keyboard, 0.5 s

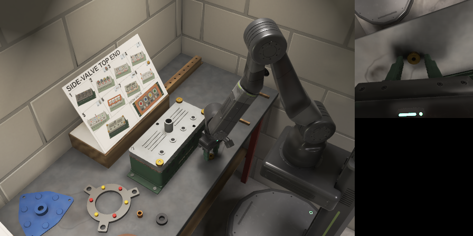R 142 1122 894, 1 100 0, -72 1 -69, 44. Base. Camera 1149, 0 71 70, 100 0 0

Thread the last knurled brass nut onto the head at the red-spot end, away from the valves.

> f9
